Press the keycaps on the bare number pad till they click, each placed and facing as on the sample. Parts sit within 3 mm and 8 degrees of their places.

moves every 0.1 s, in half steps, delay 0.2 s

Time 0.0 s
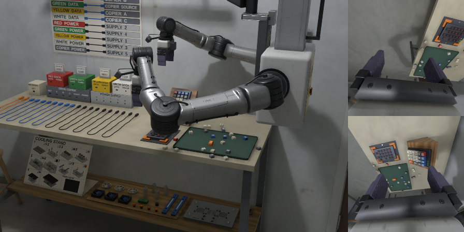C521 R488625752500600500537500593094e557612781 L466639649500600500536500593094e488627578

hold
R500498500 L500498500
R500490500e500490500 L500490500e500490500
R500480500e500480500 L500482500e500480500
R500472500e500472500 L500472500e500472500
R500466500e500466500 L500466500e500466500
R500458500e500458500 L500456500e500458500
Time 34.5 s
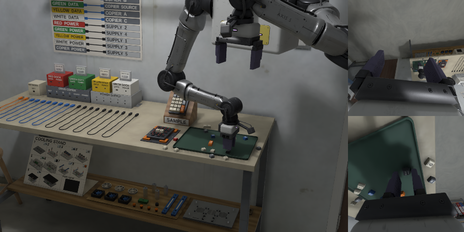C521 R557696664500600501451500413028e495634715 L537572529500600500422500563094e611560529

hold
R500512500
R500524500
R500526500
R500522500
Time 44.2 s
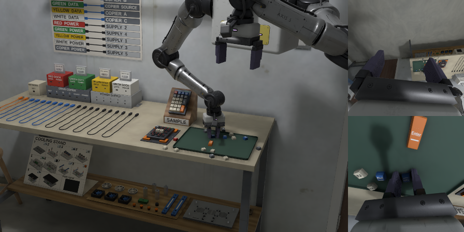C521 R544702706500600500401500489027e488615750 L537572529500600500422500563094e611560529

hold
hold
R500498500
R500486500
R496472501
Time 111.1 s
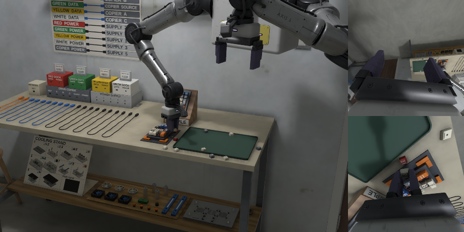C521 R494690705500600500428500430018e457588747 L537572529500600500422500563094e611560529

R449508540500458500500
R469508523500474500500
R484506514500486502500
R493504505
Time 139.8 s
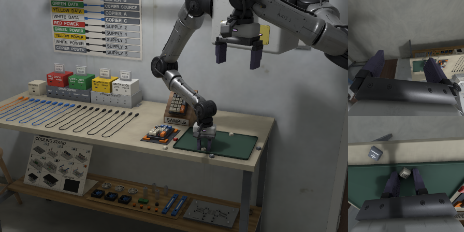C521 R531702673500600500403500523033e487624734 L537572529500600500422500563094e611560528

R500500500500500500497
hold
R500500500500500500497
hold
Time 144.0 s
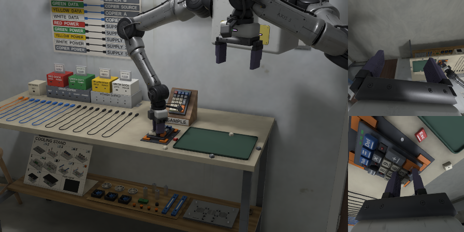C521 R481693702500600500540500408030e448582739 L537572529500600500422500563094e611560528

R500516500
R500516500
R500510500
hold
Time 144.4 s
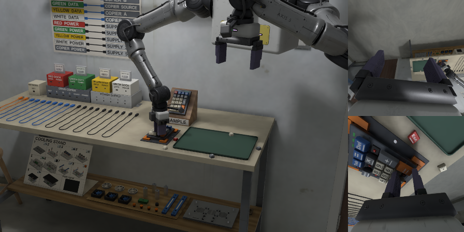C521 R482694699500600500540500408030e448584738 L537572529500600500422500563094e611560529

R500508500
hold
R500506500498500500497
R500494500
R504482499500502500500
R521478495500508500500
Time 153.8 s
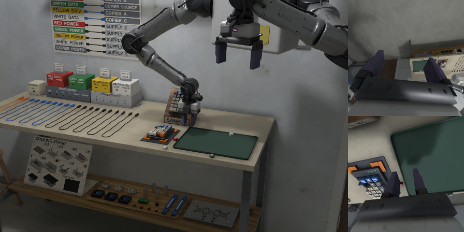C521 R519690715500600500592500462033e455598734 L537572529500600500422500563094e611560529

R630506487500502500500
R617512487500502500500
R596518490500502500500
R570522494500502498500
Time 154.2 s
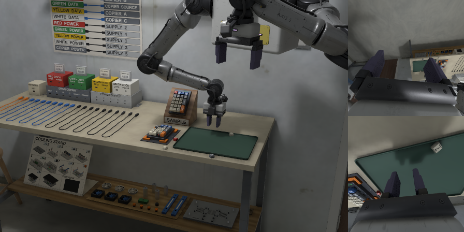C521 R548690712500600500591500460033e473619729 L537572529500600500422500563094e611560529

R542522496
R522520499
R508512499
R502504500
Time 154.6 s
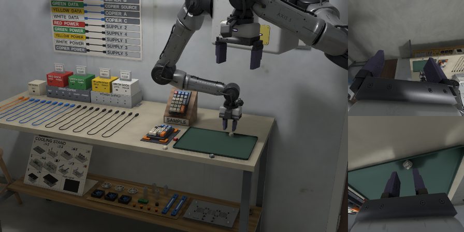C521 R565695710500600500591500458033e487628726 L537572529500600500422500563094e611560529

hold
hold
hold
R498512500
R498524498
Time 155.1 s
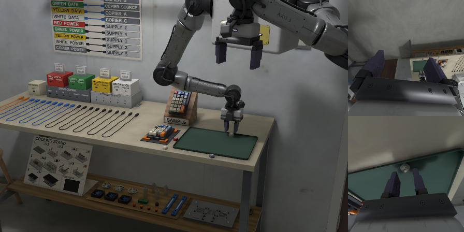C521 R566696710500600500591500458033e488629725 L537572529500600500422500563094e611560529

R500526498
R500522498
R500514500
R500506500500502500497
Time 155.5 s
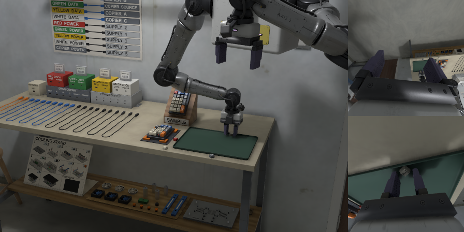C521 R566700710500600500591500458033e489629724 L537572529500600500422500563094e611560529

hold
hold
hold
hold
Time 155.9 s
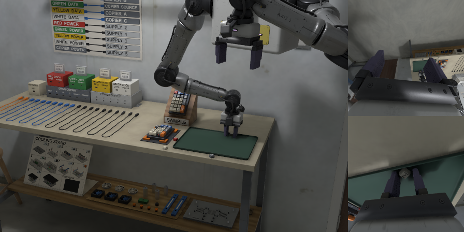C521 R566702710500600500591500458033e489630724 L537572529500600500422500563094e611560529

R500500500500500500497
hold
R500500500500500500497
hold
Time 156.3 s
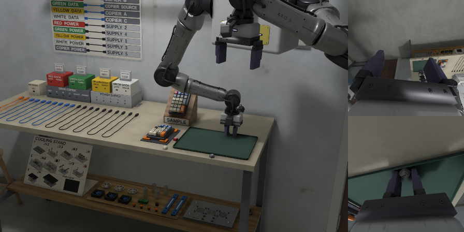C521 R566702710500600500591500458027e489630724 L537572529500600500422500563094e611560529

hold
R500498500500500500497
R500486500
R496472501500502500500
R478462503500514500500
R456458504500530502500
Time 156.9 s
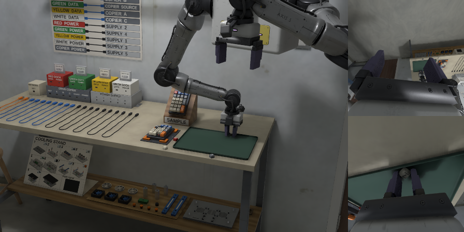C521 R566701710500600500591500458025e489630724 L537572529500600500422500563094e611560529

R424462509500552500500
R401472512500570500500
R383486515500580500500
R379496514500584500500e431412550
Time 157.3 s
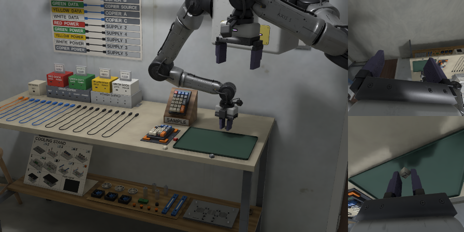C521 R557692711500600500579500439025e481623732 L537572529500600500422500563094e611560529

R374500512500586500500e435410542
R374500512500586500500
R377500514500586500500
R377500514500586502500
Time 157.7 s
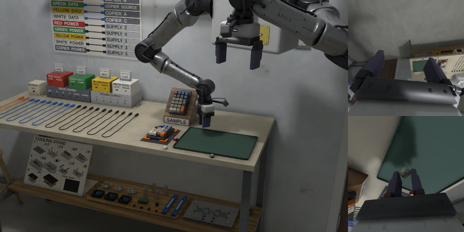C521 R531690714500600500529500404025e466604743 L537572529500600500422500563094e611560529

R374500512500586502500
R376500512500586500500
R383502513498582500500
R391504512498576502500
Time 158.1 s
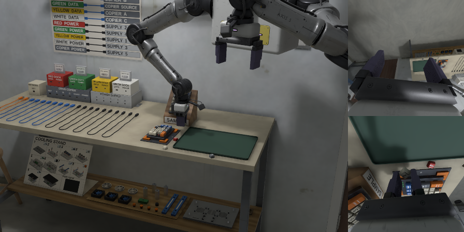C521 R504690717500600501465501406025e457586750 L537572529500600500422500563094e611560529

R414506508500560500500
R438508505500544500500
R460508504500528500500
R479508505500514500500
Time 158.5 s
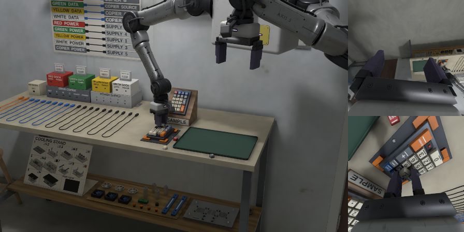C521 R481691719500600500421500438025e454575751 L537572529500600500422500563094e611560529

R490504501500506500500
R498502500
hold
hold
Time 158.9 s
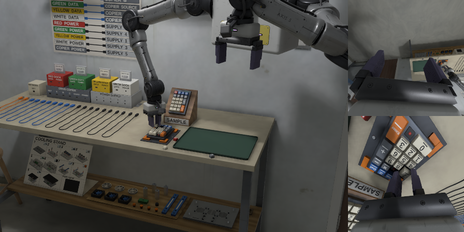C521 R475693720500600500413500451025e453574751 L537572529500600500422500563094e611560529

hold
R500504500
R500508502
R500508502
R500506500500500500505
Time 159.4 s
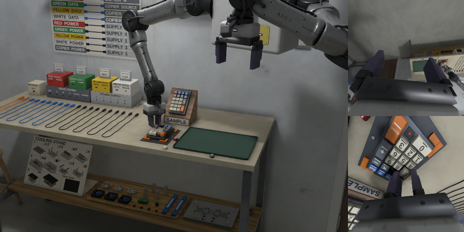C521 R475693720500600500413500450025e453574751 L537572529500600500422500563094e611560529

hold
hold
hold
R502498502
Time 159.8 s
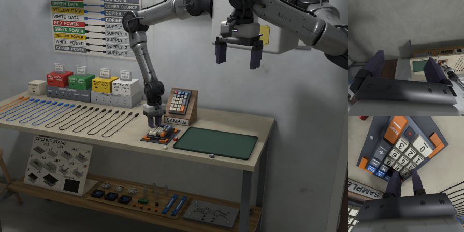C521 R475694720500600500413500450030e454575751 L537572529500600500422500563094e611560529

R517490508
R530484514
R524494513
R509508505
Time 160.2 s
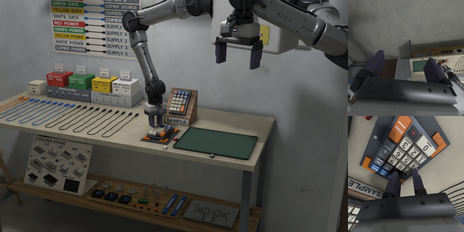C521 R478693721500600500413500450030e454575751 L537572529500600500422500563094e611560529

R500516498
R500516498
R500510500
hold
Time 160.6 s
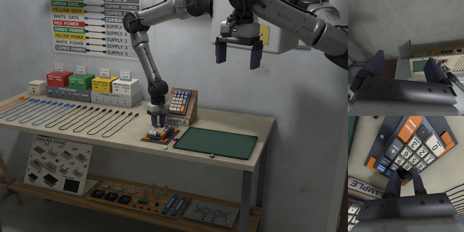C521 R480694722500600500413500450030e454576752 L537572529500600500422500563094e611560529

hold
R500494500502500502503
R502482498502502502500
R512478484500506500500
R528482468500512500500
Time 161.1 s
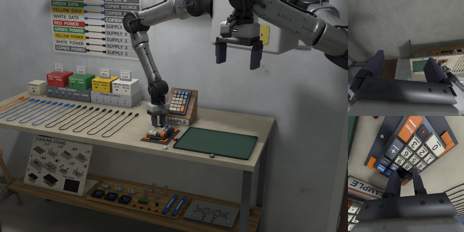C521 R480693722500600500413500450030e454576752 L537572529500600500422500563094e611560529

R551488444500520500500
R566492426500526500500e510550482
R574496412500530500500
R578500408500532500500
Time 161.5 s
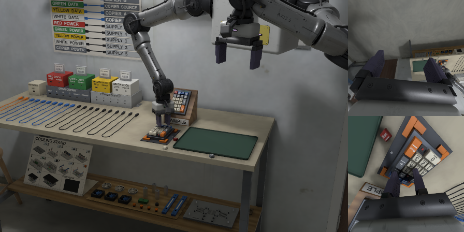C521 R487690713500600500408500461033e455577751 L537572529500600500422500563094e611560528

R582502407500534500500
R582500407500534500500
R582500407500534500500
R582500407500534500500e553594450
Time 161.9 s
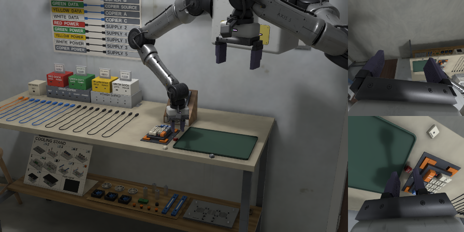C521 R504690693500600500401500484033e460594746 L537572529500600500422500563094e611560529

R581500405498534500500e558592443
R578502408498532500500
R576506412500530500500
R571514419500528500500
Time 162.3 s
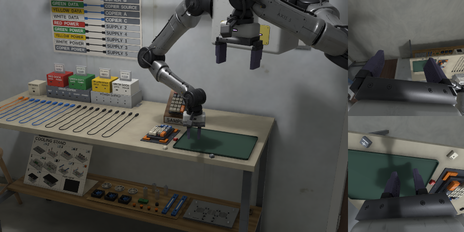C521 R521690673500600500400500509033e472614735 L537572529500600500422500563094e611560529

R555522435500524500500
R540528454500518500500
R524526472500510500500
R514522484500506500500
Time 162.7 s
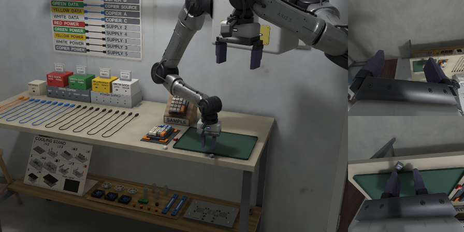C521 R535693657500600500404500529033e487629723 L537572529500600500422500563094e611560529

R505512493
hold
hold
hold
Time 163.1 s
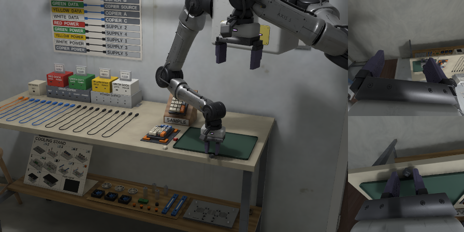C521 R538697654500600500405500533033e492633720 L537572529500600500422500563094e611560529

hold
R498514500
R498524500
R498526500e499500494
R500522500e497500494
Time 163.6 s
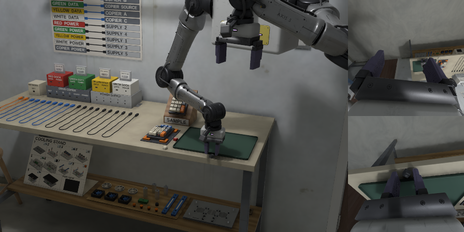C521 R537699654500600500405500532033e492633720 L537572529500600500422500563094e611560529

R500514500
R502506500500500500497
hold
hold
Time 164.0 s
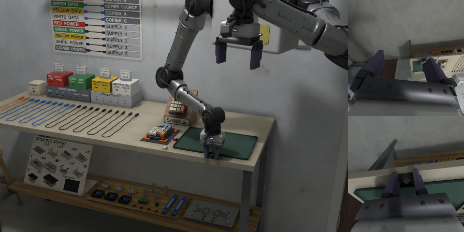C521 R537703654500600500405500532033e493633718 L537572529500600500422500563094e611560529

hold
hold
R500500500500500500497
hold
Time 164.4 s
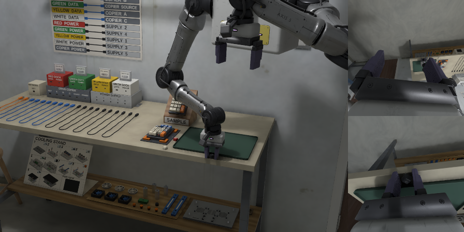C521 R537703654500600500405500532030e493633718 L537572529500600500422500563094e611560529

R500500500500500500497
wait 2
R500498500
R500486500
R497472505
